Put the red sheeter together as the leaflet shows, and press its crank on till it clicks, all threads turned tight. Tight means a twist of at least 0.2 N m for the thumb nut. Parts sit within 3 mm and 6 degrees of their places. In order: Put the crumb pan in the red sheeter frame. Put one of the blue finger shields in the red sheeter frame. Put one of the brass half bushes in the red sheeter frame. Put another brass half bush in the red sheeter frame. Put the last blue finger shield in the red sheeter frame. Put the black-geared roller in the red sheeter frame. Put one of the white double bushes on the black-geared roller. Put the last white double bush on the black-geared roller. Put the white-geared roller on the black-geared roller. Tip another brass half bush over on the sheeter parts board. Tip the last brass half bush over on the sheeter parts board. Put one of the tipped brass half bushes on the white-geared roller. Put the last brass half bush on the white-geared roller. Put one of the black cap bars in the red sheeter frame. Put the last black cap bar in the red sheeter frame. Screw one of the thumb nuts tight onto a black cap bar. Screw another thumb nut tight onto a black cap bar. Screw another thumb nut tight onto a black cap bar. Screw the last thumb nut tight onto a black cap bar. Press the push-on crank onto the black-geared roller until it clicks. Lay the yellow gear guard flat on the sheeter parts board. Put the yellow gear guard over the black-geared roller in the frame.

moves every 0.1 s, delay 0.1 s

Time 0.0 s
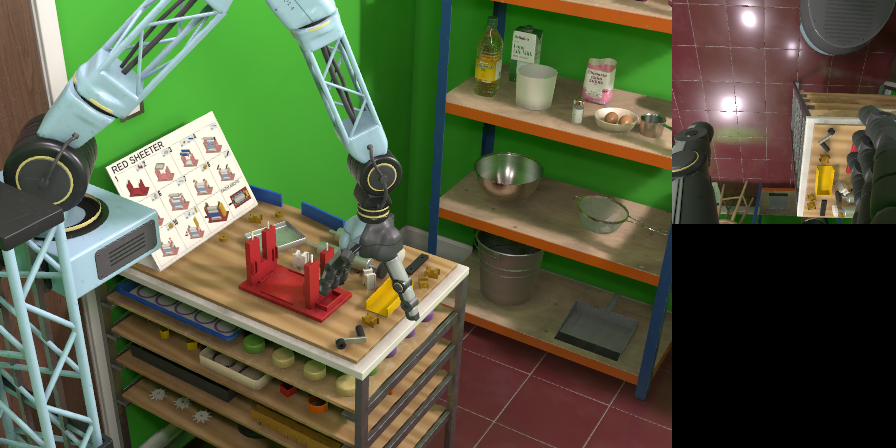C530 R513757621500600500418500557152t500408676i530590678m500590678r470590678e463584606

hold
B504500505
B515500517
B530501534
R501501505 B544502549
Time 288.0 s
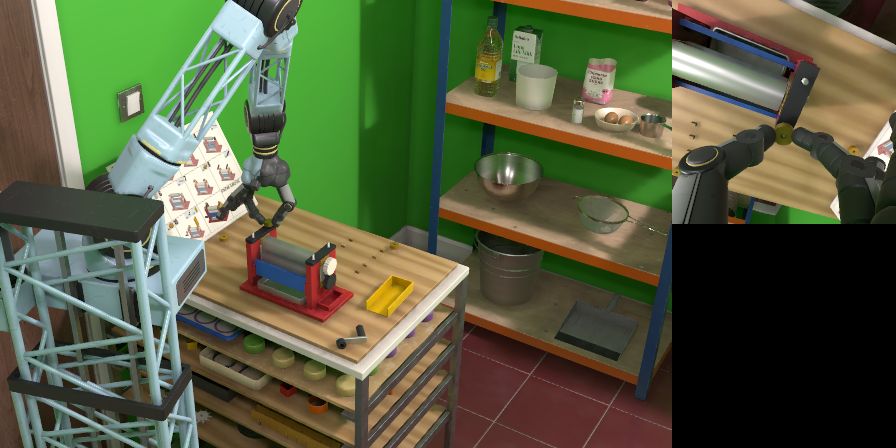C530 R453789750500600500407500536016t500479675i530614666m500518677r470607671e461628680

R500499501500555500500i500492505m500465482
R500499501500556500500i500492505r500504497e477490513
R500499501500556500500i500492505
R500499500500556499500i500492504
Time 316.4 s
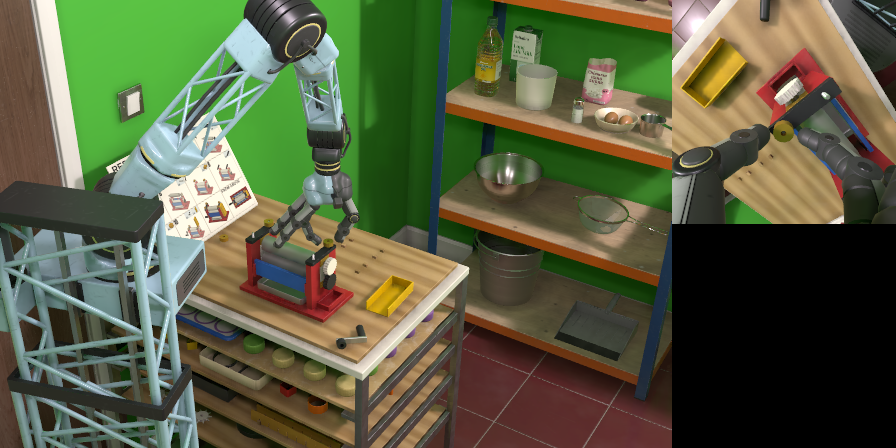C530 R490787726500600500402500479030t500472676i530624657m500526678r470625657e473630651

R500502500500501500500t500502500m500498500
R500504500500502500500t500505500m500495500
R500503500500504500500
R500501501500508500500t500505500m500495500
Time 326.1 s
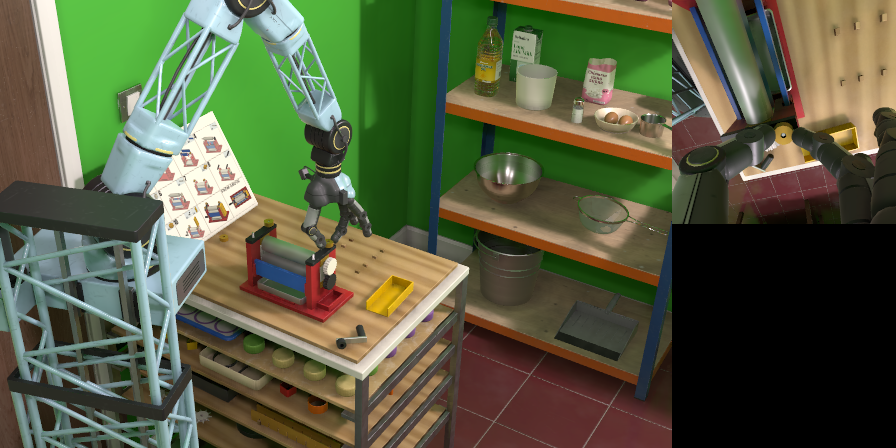C530 R491789725500600501585500553017t500478675i530603673m500519677r470595676e449621682

R500500500499560499500
R500499500500559499500
R500499500500559499500e484501517
R500500500500559500500
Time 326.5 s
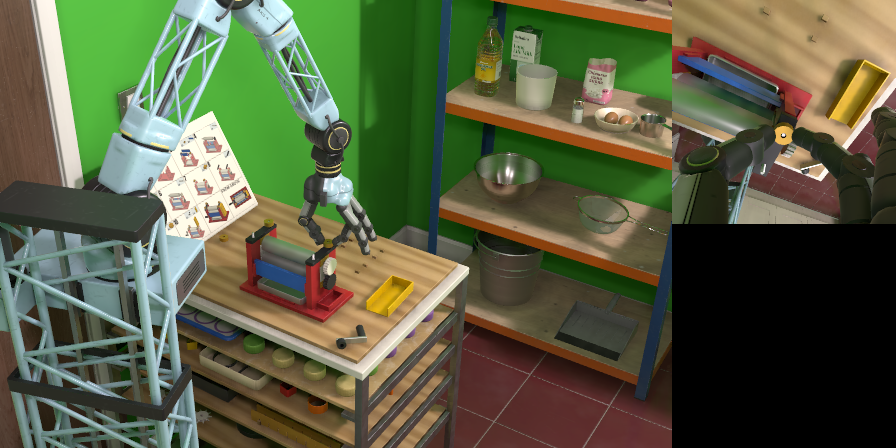C530 R491789725500600500596500472017t500478675i530601674m500519677r470595676e441621690

R500500500500558500500
R499500501500557500500
R499499500499556500500
R500499500499556500500
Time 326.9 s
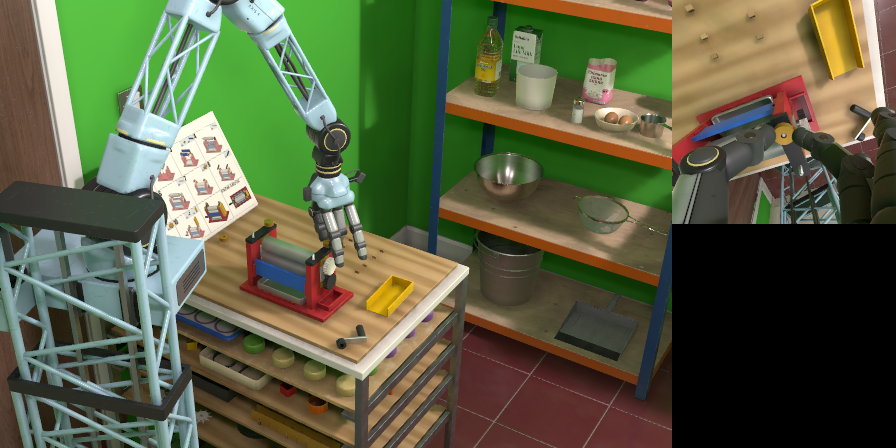C530 R491789725500600501545501411017t500479675i530601674m500519677r470595676e435622697

R500500500499557500500
R499500500500557499500
R499500500500556499500
R499500501499553500500e484508520
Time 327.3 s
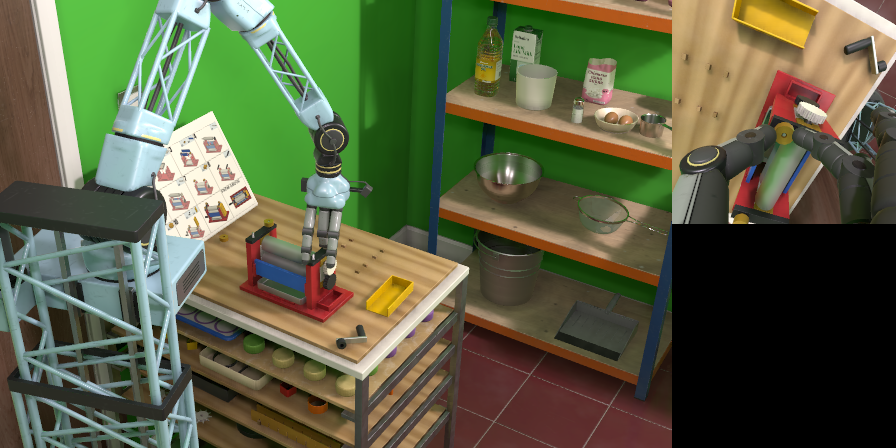C530 R491789725500600500467500405017t500479675i530601674m500520677r470595676e428624707

R500500501499535501500
hold
R499500501
hold
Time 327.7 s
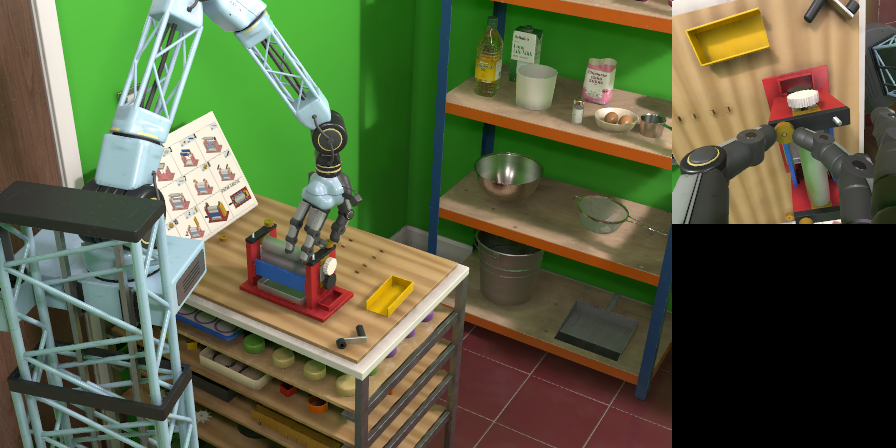C530 R491789725500600500425499434017t500480675i530601674m500519677r470595676e424626712

hold
R499499501500498500500t500505498m500492497
R499499500500496500500t500501500m500499500
R499498500500487500500t500499500m500501500
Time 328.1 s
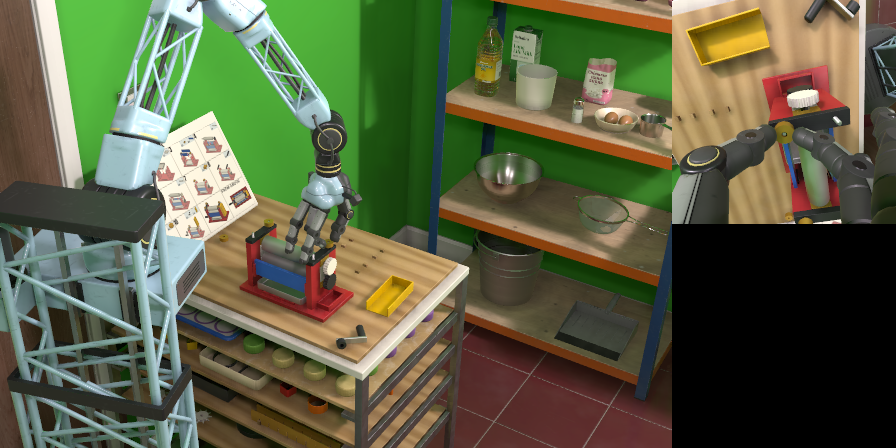C530 R491788725500600500426500433017t500480675i530601674m500520678r470595676e423626712

R500498500500476500500
R500498499500462500500t500499500m500501500
R500499499500452500500t500498500m500501500
R501499499500445500500t500496500m500504500
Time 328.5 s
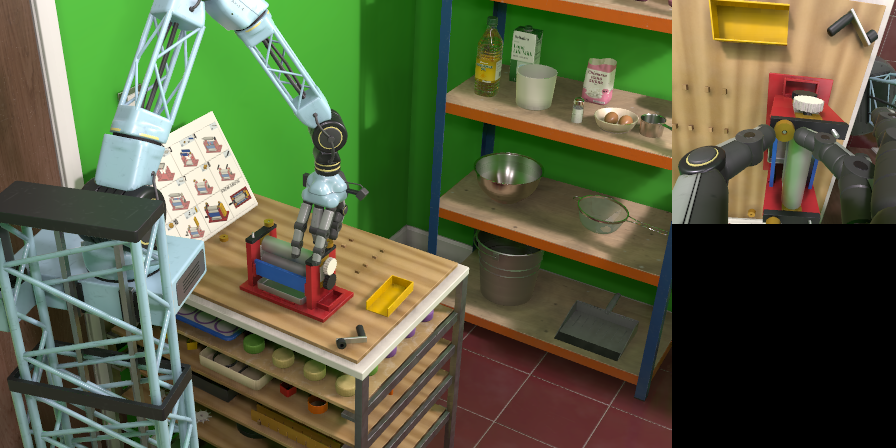C530 R491788725500600499457500410020t500478675i530601674m500521678r470595676e425624708

R501500500500443500500t500496500
R501500500501442501500t500496500i500510494r500512494
R500500500501442501500i500514491r500517491
R500499499500442500500t500498500i500514491r500517490
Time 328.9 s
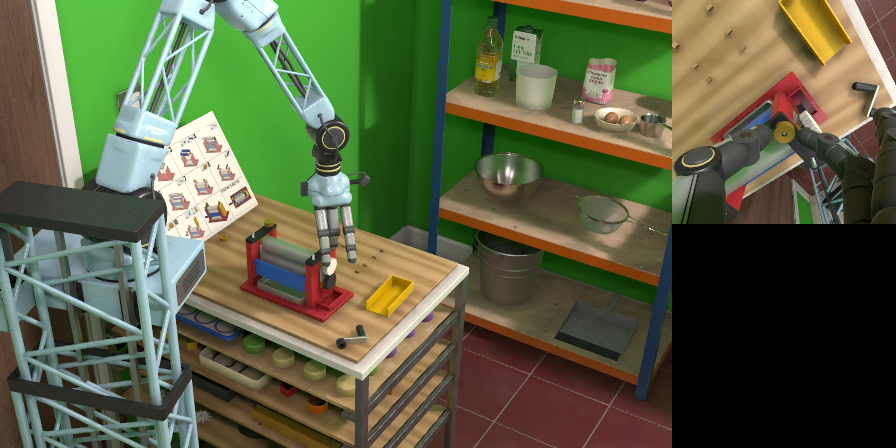C530 R491788725500600500535500406028t500474675i530606671m500525678r470601673e432622700

R500499500500443500500i500511492r500516489
R500500500500443500500i500509492r500513490
R501500500500442501500i500507494m500501500r500510492e519498477
R500500500500442501500i500505496r500506495
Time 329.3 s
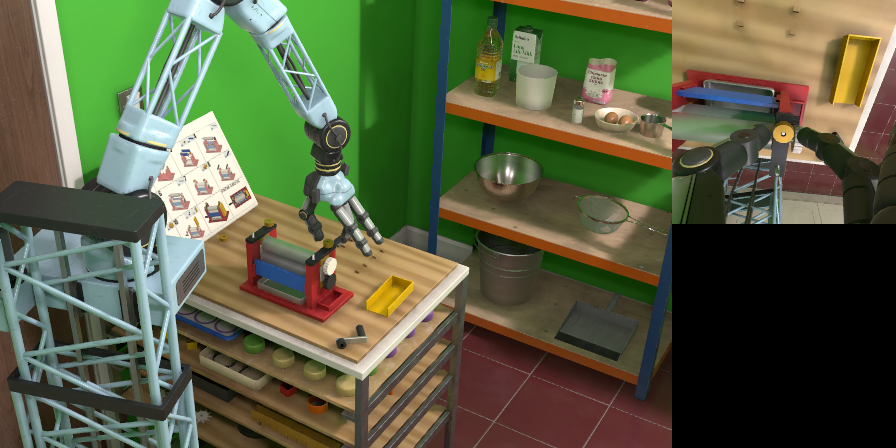C530 R491788725501600500592499461029t500473675i530619662m500525678r470620661e438620692

R500500500501443501500
R499500500501443500500i500504496
R500500500500443500500
R500500500500442500500
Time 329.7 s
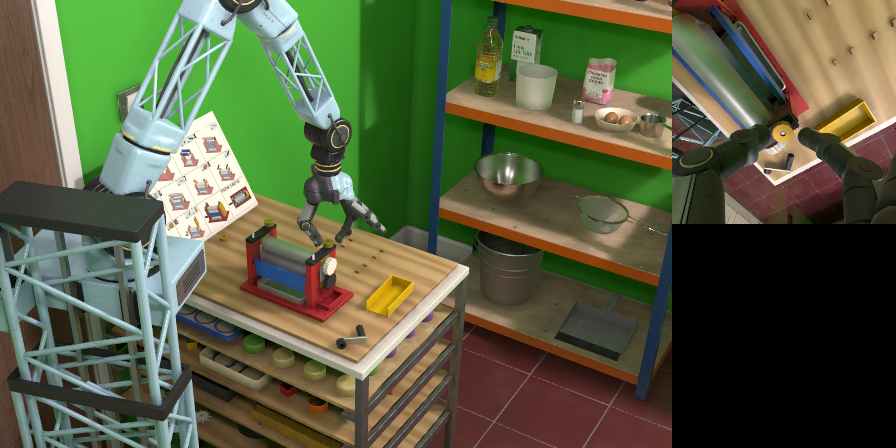C530 R491788726500600500591499541030t500473675i530624658m500526678r470625657e446620684

R500500500500442501500
R500500499500443501500
R500500500500443501500e519504478
R499500501500443500500
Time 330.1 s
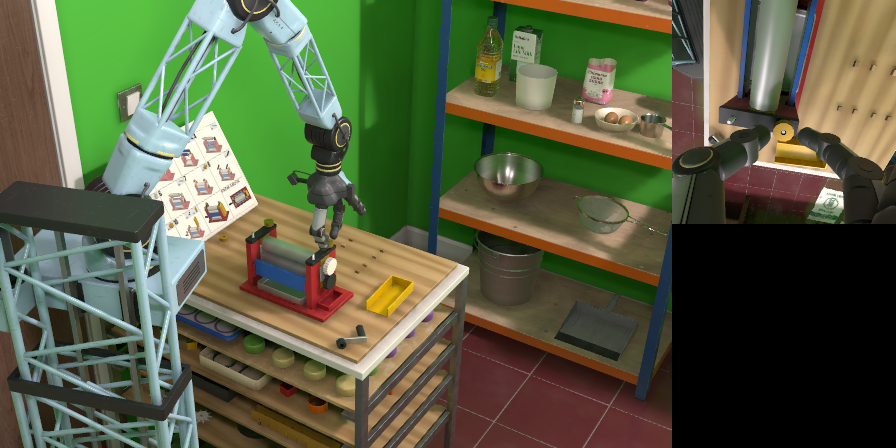C530 R491787725500600500533500594030t500473675i530624657m500526678r470625657e452621676

R499500500500442500500
R499500499500443501500
R500500499500444501500
R501501500500445501500e521509477
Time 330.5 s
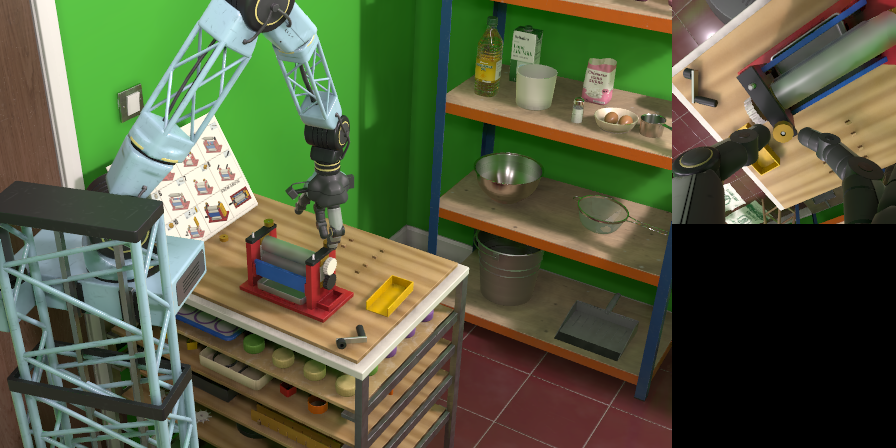C530 R490787726500600500455500589030t500473675i530625657m500526678r470625657e459623668

R500501500500445500500
R500500500501445500500
R499500499500445501500
R500500500500446501500
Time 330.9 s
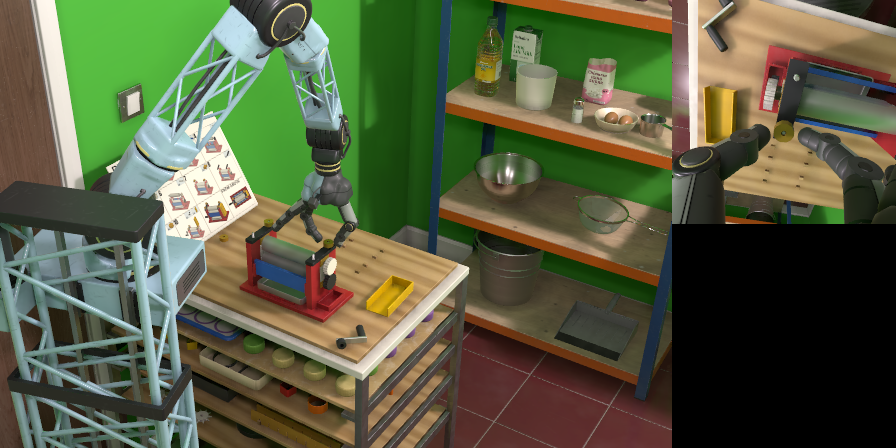C530 R491787726500600500405500531030t500473675i530625657m500526678r470625657e466626660

R500501500500454500500e518512480
R500500500501473500500
R499500500500490500500
hold
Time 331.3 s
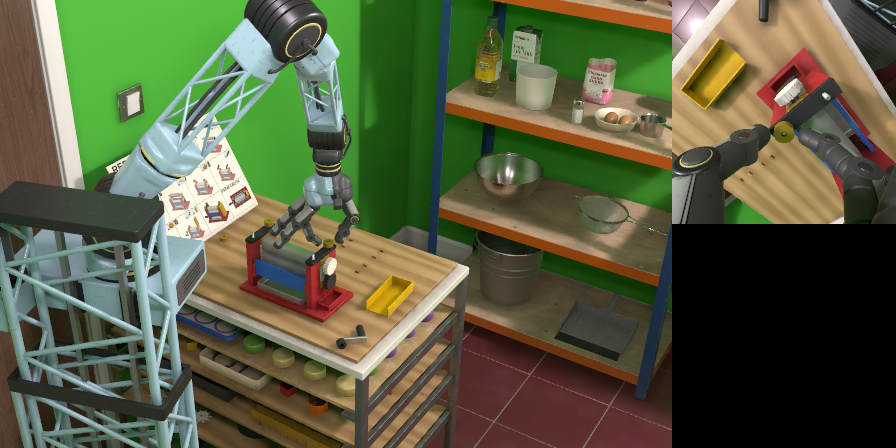C530 R491788725500600500402500479030t500473675i530625657m500526678r470625657e473631652

hold
R500502499500502500500
R500504499500503500500t500503500m500496500
R499504500500505500500t500504500m500495500
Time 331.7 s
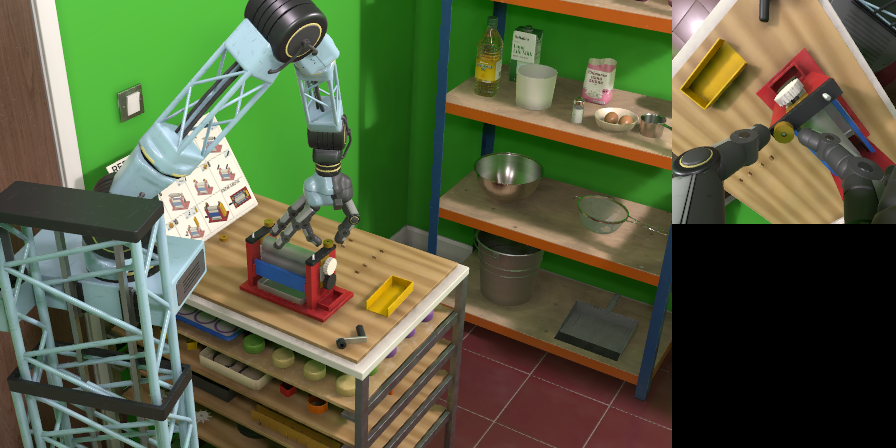C530 R491788725500600500402500480030t500473675i530625657m500526678r470625657e473631652

R500502501500508500500
R500500500500518500500t500504500m500495500
R500499500500529500500t500499500m500495500
R499499500500541500500t500503499i500500501m500494498
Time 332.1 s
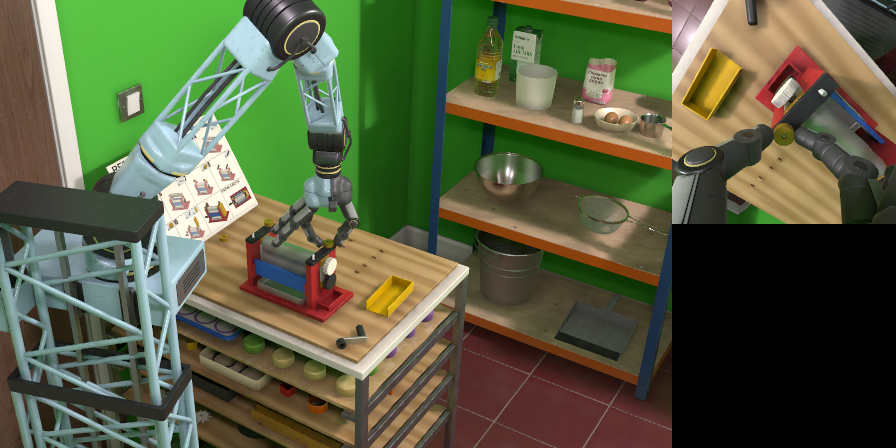C530 R491789725500600500400500498021t500476676i530625657m500521678r470625657e473630654

R500500500500549500500t500513495i500495505m500479491r500495504
R500500500500553499500t500523490i500493506m500466482r500493506
R501500501500555499500t500526488i500491508m500463479r500493506
R500499501500556500500t500525489i500492507m500462480r500492506
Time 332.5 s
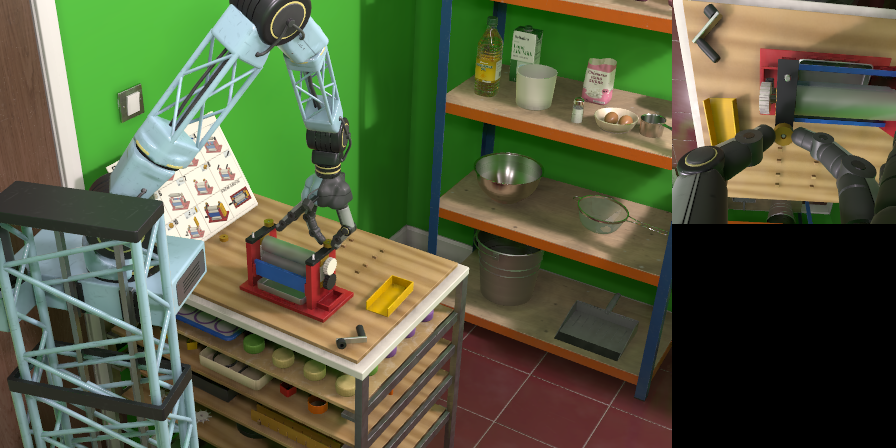C530 R490789725500600500421500562017t500478675i530619662m500518677r470620661e466626662

R501499500500556500500i500492506r500492506
R501499500500557500500i500493505r500492506
R501499500500558499500i500495503r500492505e483494519
R500499500500558499500i500499501r500492505
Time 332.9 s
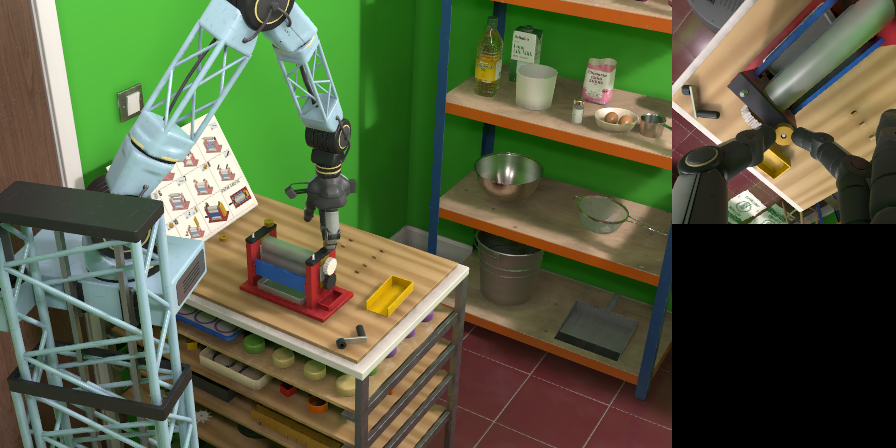C530 R491789726500600500489500599016t500479674i530608670m500518677r470611668e458623671

R501499500500558500500r500493504
R501499500500559500500m500462479r500492504
R501500500500559500500
R500500500500559499500r500494503
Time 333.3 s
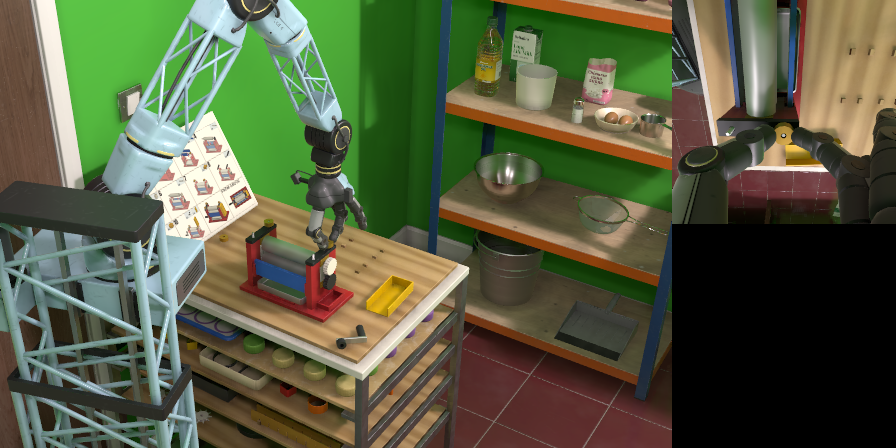C530 R491789725500600500566500575016t500479674i530606671m500518677r470601673e452621678

R500500500500558499500r500494502
R500500500500558500500
R501500500500559500500
R500500500500559499500
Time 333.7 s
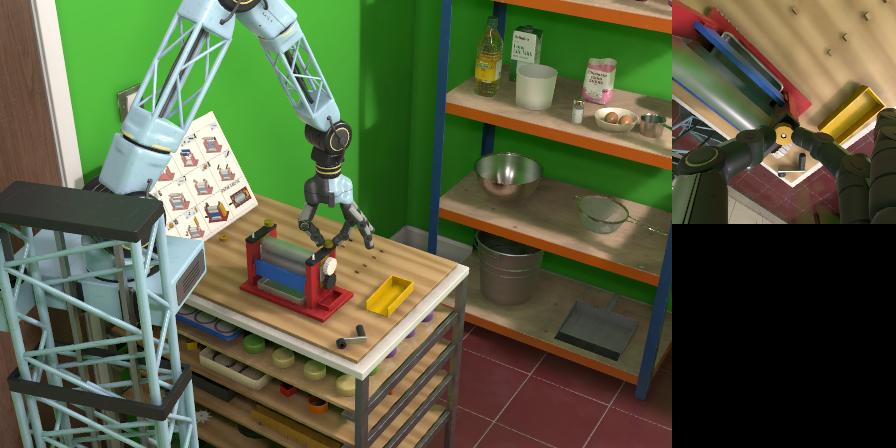C530 R491789725499600500600501503016t500479674i530607671m500518677r470594676e445621687

R500500500499559499500e483501519
R500500500499558499500
R500500500500558500500
R500500500500559500500
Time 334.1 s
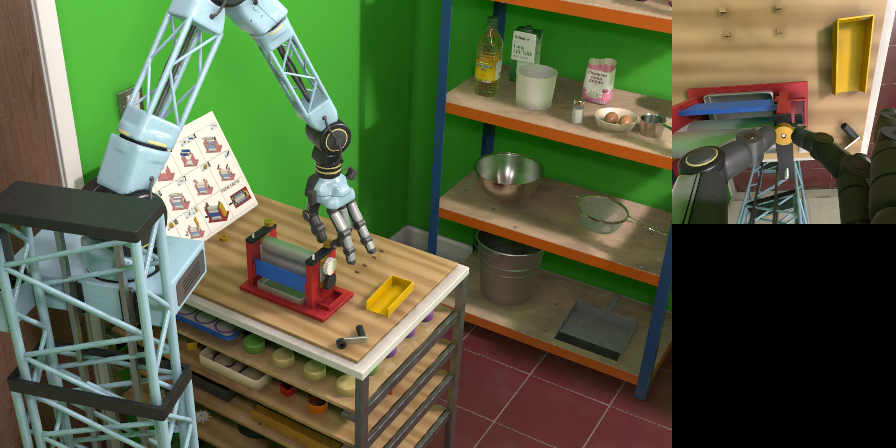C530 R491789725500600500570500428016t500479674i530607671m500518677r470594676e438621694

R500500500499559500500
R499500500499558500500
R499502500499557499500t500522490m500465481
R497505502499545500500t500514493m500470484r500501500
